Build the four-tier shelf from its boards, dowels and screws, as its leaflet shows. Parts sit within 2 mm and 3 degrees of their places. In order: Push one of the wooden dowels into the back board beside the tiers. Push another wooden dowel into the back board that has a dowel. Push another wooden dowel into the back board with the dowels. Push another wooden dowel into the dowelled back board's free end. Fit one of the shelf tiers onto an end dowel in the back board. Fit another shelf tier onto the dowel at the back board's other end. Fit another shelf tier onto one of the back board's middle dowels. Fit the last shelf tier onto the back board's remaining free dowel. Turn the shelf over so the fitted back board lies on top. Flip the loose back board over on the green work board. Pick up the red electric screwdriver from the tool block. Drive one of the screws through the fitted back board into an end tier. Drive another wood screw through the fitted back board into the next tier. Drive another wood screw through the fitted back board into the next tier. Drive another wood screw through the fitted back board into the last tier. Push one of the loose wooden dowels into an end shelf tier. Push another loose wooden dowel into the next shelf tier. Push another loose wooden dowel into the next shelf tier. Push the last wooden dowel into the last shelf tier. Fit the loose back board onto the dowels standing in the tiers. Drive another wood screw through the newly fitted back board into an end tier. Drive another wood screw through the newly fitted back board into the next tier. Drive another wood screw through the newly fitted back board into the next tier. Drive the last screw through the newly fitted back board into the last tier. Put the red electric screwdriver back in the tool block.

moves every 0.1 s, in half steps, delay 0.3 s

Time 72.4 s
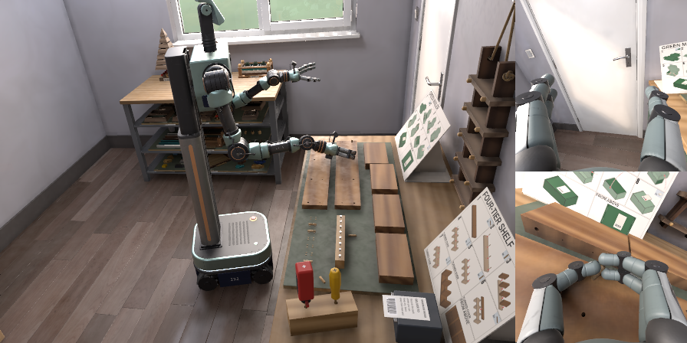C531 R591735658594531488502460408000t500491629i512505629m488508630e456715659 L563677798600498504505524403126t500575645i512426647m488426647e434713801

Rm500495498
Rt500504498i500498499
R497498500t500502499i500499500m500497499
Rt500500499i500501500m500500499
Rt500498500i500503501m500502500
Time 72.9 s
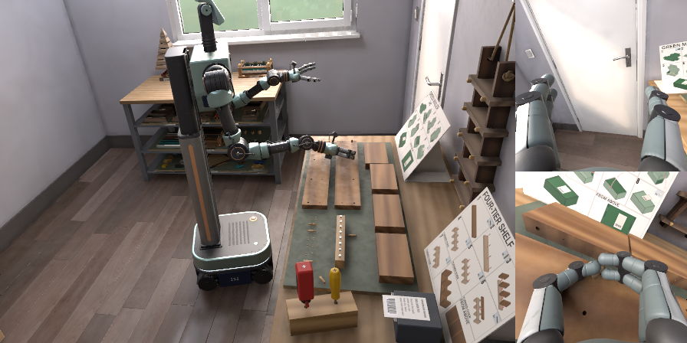C531 R591735658594531488502460409000t500491629i512504629m488507630e456715659 L563677798600498504505524403126t500575645i512426647m488426647e434713801

Rt500497500i500504501m500503500
Rt500496500i500505500m500504500
Rt500496500i500507500m500505500
Rt500497500
Rt500497500i500505501
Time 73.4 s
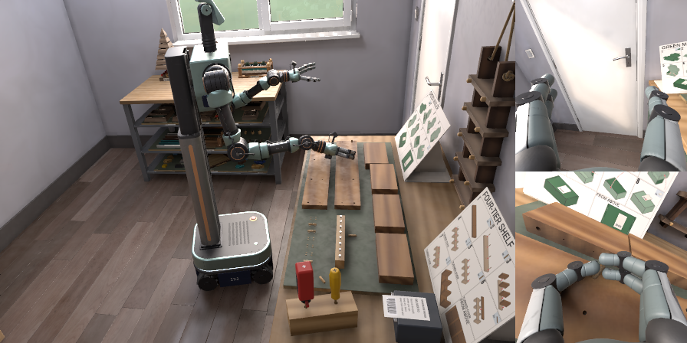C531 R590735658594531488502460409002t500489629i512507630m488510630e456715659 L563677798600498504505524403126t500575645i512426647m488426647e434713801

Rt500499500
hold
hold
R499496502
R499492502
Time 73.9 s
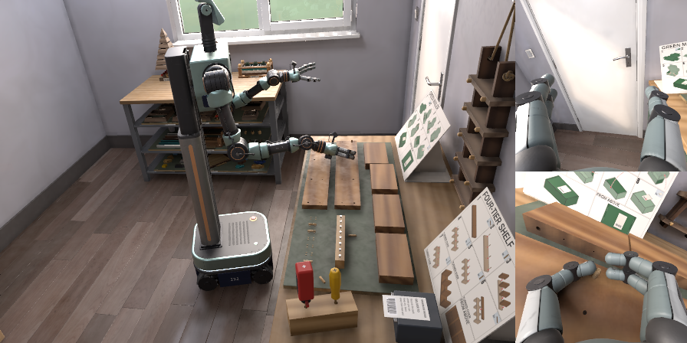C531 R590735658594532488502460409012t500485629i512514630m488514630e456715659 L563677798600498504505524403126t500575645i512426647m488426647e434713801

R499488502
R499484502
R499482502
R500482497503500505500
R501488490507498517500
R502494486509496526500
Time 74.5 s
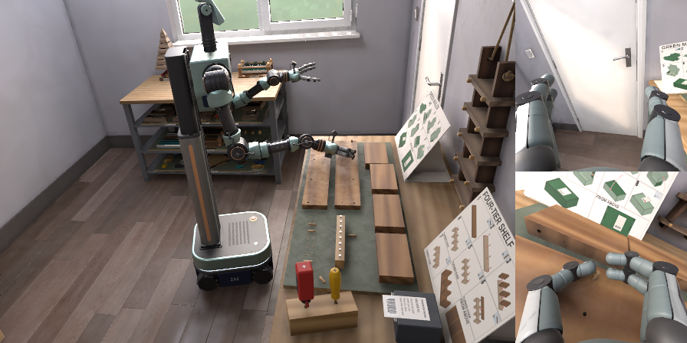C531 R591733658594531488502460409012t500485629i512514630m488514631e456715660 L563677798600498504505524403126t500575645i512426647m488426647e434713801

R503496484509494532500
R504494483511494533500
R504492483512494535500
R502494483511494533500
R502496486509494532500
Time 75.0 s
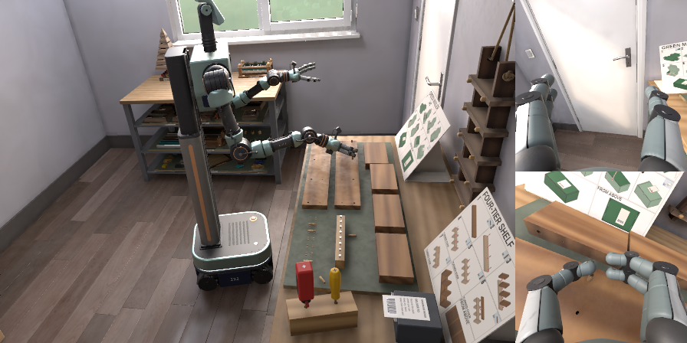C531 R591732656587550494512467406012t500485629i512514630m488514630e463713653 L563677798600498504505524403126t500575645i512426647m488426647e434713801

R500500487507496525500
R501506490505498515500
R498512496503500508500
R498512499
R497514500
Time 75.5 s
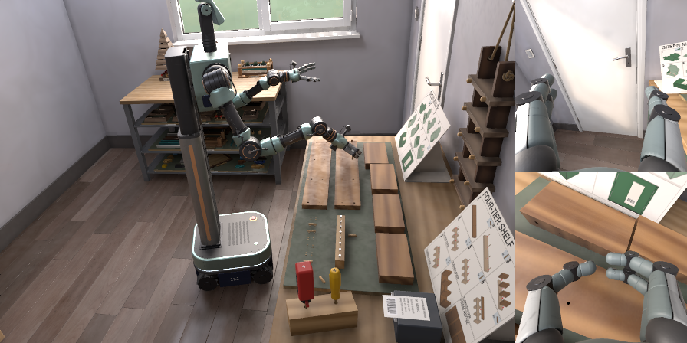C531 R592732652571570502523480405012t500485629i512514630m488514631e473708646 L563677798600498504505524403126t500575645i512426647m488426647e434713801

R496514499
R496514499
R496516499t500499501
R495522496
R494528495
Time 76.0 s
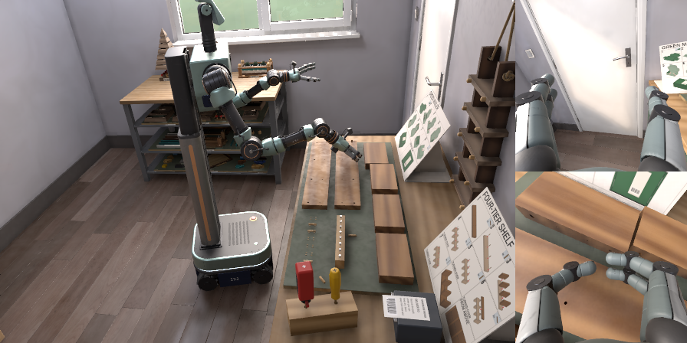C531 R592735652570571503523482405012t500485629i512514630m488514631e473708646 L563677798600498504505524403126t500575645i512426647m488426647e434713801

R494534495
R492540493t500496503
R491544492t500495504
R489548491t500494505
R489548491t500494506
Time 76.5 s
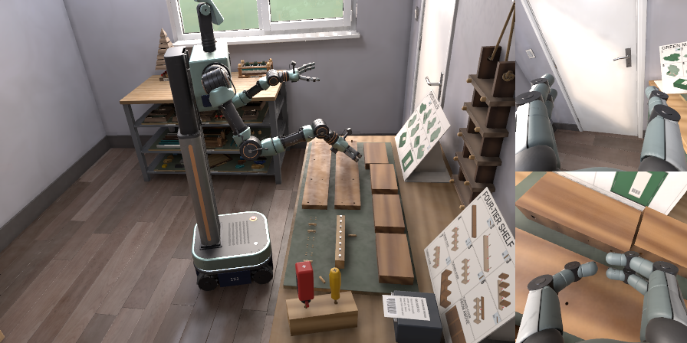C531 R592735652571571504523483404010t500487627i512514630m488514631e473708646 L563677798600498504505524403126t500575645i512426647m488426647e434713801

Rt500493506
Rt500492507
Rt500491507
hold
R494532492t500489507i500501500m500502500
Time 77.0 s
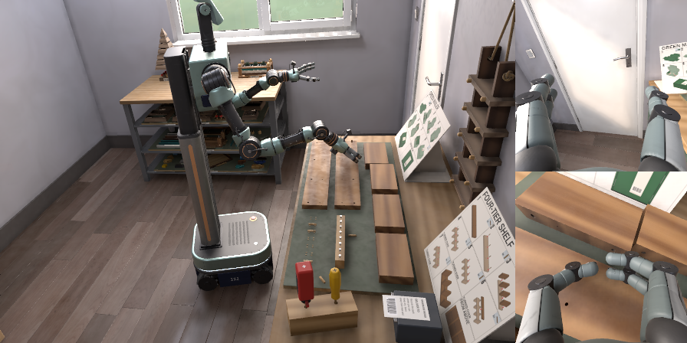C531 R591736652571570505523483404009t500488627i512514630m488514631e472708646 L563677798600498504505523403126t500575645i512426647m488426647e434713801

R497508495t500488507
R493488481493498508500t500488507m500501500
R478472455494496510500
R461466426494494516500
R445476405494492522500t500504497
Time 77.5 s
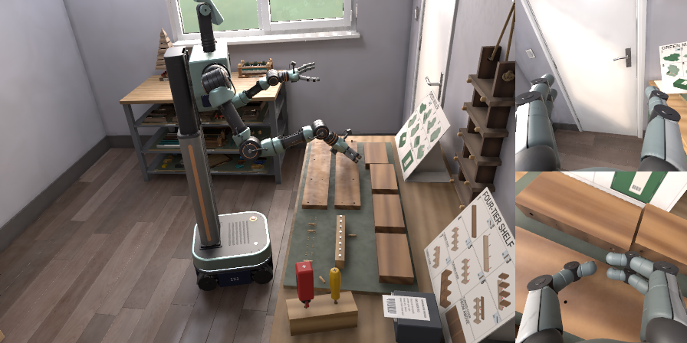C531 R591736651569572504523483404015t500483630i512515630m488515631e473708644 L563677798600498504505524403126t500575645i512426647m488426647e434713801

R438492394495492524500t500507495
R438500391495492527500t500507496
R438502394495492527500t500504498
R440500395496492526500
R440502395495492524500
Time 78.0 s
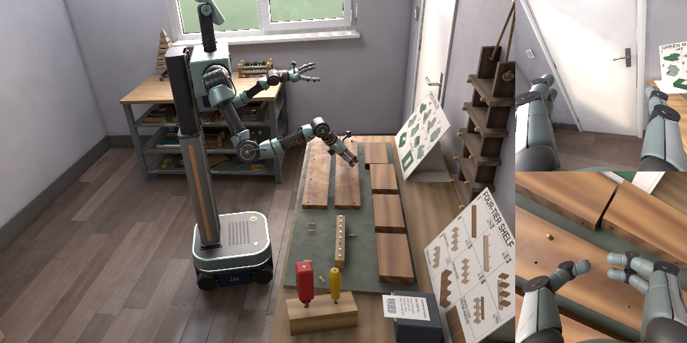C531 R579732630555583504532484407018t500480631i512515630m488515631e469699620 L563677798600498504505524403126t500575645i512426647m488426647e434713801

R438500391495492524500
R437500393498494524500
R439498397498494524500
R438498394496494523500
R440498395496494523500
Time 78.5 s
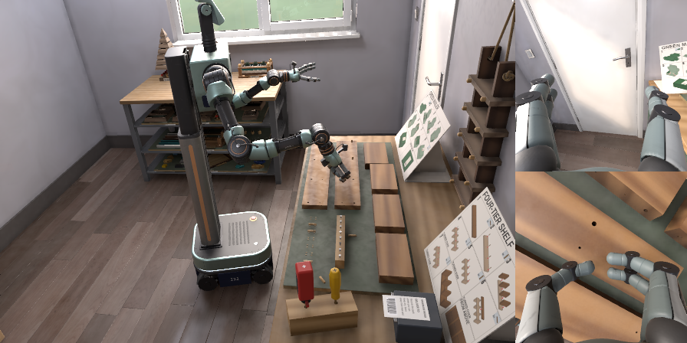C531 R563733602534594504542489410015t500483630i512515630m488515631e463683601 L563677798600498504505524403126t500575645i512426647m488426647e434713801

R437498395496494523500
R437498398496494520500
R436498397497494519500
R435496398496494517500
R439498405495494515500
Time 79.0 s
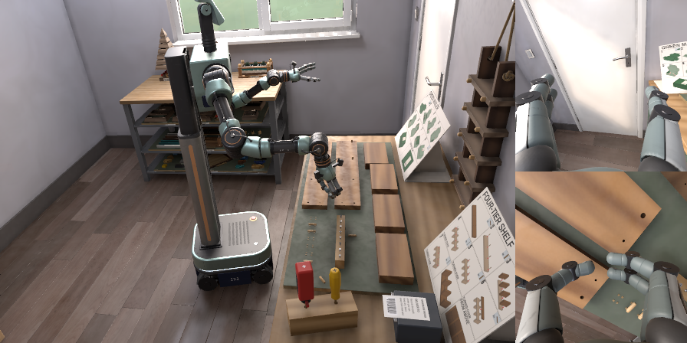C531 R547733575514599503548496412015t500483630i512515630m488515631e462672593 L563677798600498504505524403126t500575645i512426647m488426647e434713801

R446504422495496512500
R461514448496498507500
R478526473
R494526495
R499514502
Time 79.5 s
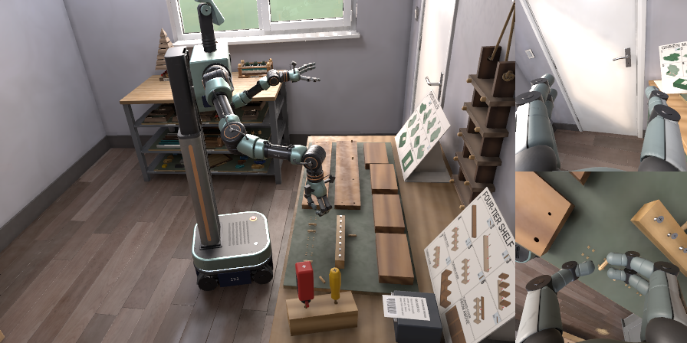C531 R532734551501600501552500415015t500483630i512515630m488515631e464667592 L563677798600498504505524403126t500575645i512426647m488426647e434713801

hold
hold
hold
hold
hold
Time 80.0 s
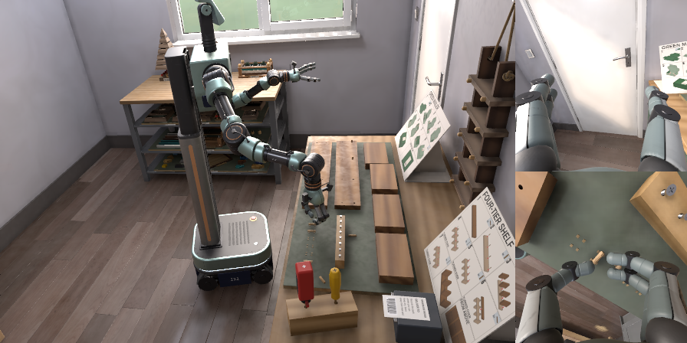C531 R530738549501600501553500415015t500483630i512515630m488515631e465669593 L563677798600498504505524403126t500575645i512426647m488426647e434713801

R496496505
hold
R497496503
hold
hold
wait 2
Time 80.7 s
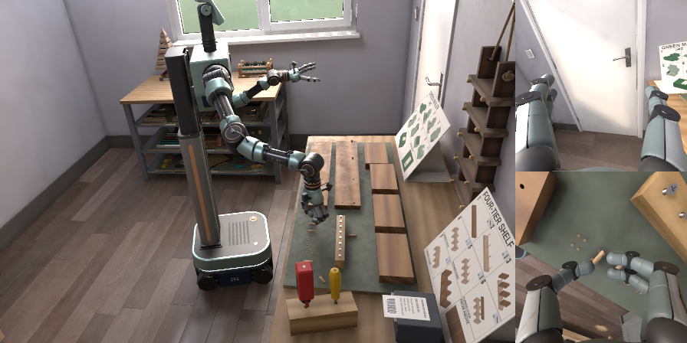C531 R530738549501600501553500415015t500483630i512515630m488515631e464669593 L563677798600498504505524403126t500575645i512426647m488426647e434713801

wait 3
R500504503499498502500
R502510504499496502500
R503514505500494500500
R503516505
R505518507497496500500
R502518504497496500500
R500516503
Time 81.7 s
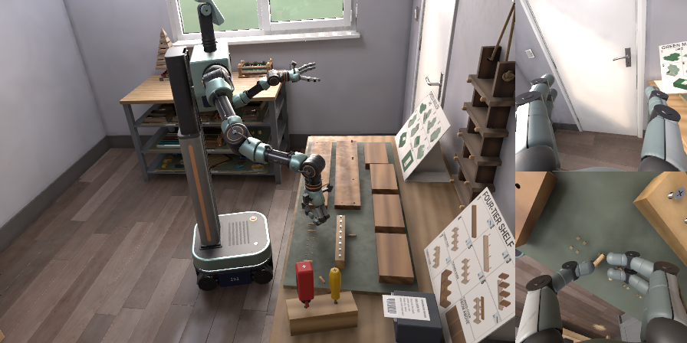C531 R531741550500600500555500417015t500483630i512515630m488515631e466671594 L563677798600498504505524403126t500575645i512426647m488426647e434713801

R499510502
R499506502500500500500
R497504503
hold
hold
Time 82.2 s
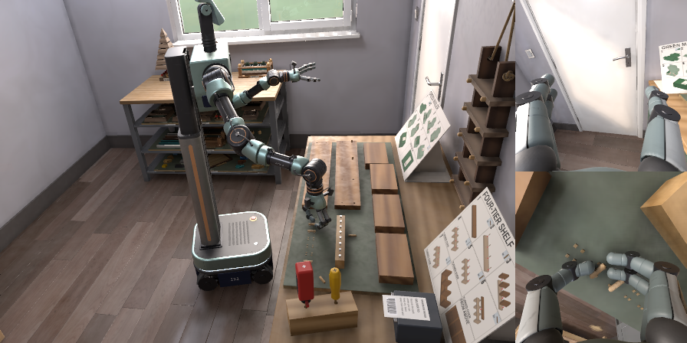C531 R532746550500600499557500418015t500483630i512515630m488515631e468673596 L563677798600498504505524403126t500575645i512426647m488426647e434713801

hold
R499496502
R499492502
hold
hold
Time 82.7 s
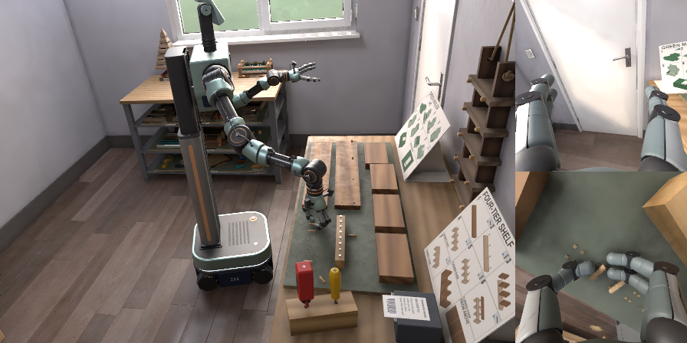C531 R532746550500600500557500418015t500483629i512515630m488515630e468673596 L563677798600498504505524403126t500575645i512426647m488426647e434713801

hold
Rt500504500i500495500m500495500
hold
Rt500504500m500495500
Rt500504500i500495500m500495500
Rt500504500i500495500m500495500
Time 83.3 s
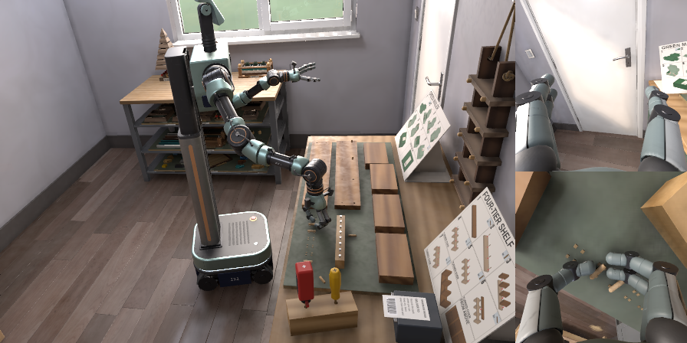C531 R532745550500600500557500418009t500486630i512512630m488512631e468673596 L563677798600498504505524403126t500575645i512426647m488426647e434713801

Rt500504500i500495500m500495500
Rt500504500i500496500m500496500
Rt500501498i500500499m500498498
Rt500503497i500499499m500496497
Rt500505496i500498498m500495496
